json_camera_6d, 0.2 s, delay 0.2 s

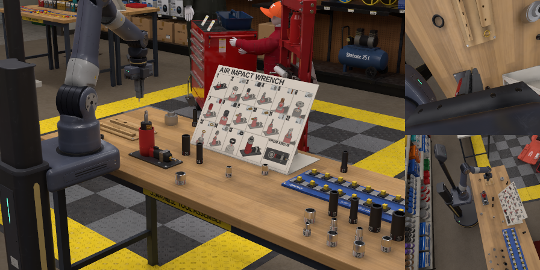R -249 -159 2394, 1 95 33, 68 -24 69, 4. Base. Camera 833, 0 -95 -33
{"arm": {"position": [-0.249, -0.159, 2.394], "rotation": [-0.729, -0.220, 0.649, 0.685, -0.241, 0.687], "gripper": 0.004}, "base": [0.000, 0.000, 0.000]}

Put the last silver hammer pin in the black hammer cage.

{"arm": {"position": [-0.219, -0.156, 2.293], "rotation": [-0.729, -0.213, 0.651, 0.685, -0.237, 0.689], "gripper": 0.000}, "base": [0.000, 0.000, 0.000]}
